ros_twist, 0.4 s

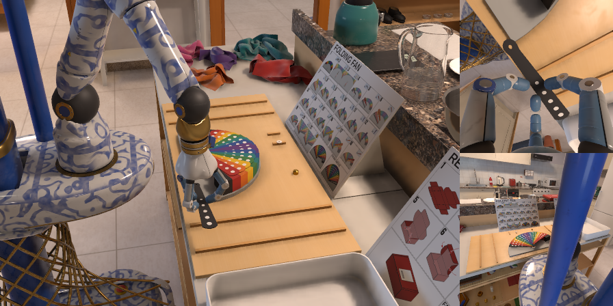R 320 -251 873, 1 0 -100, 50 -87 0, 25, tips 0 -20 132, 20 11 133, -17 8 131. Base. Camera 216 -1170 1573, 16 84 -52, 98 -20 -2

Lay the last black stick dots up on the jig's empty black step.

twist: {linear: {x: 0.077, y: 0.272, z: 0.036}, angular: {x: 0.01, y: -0.06, z: 0.44}}
gripper: {position: 0.011}
thumb: {thumb_x: 0.000, thumb_y: 0.000, thumb_z: 0.000}
index: {index_x: 0.000, index_y: 0.000, index_z: 0.000}
middle: {middle_x: 0.000, middle_y: 0.000, middle_z: 0.000}
cmd_vel: {linear: {x: 0.000, y: 0.000}, angular: {z: 0.000}}
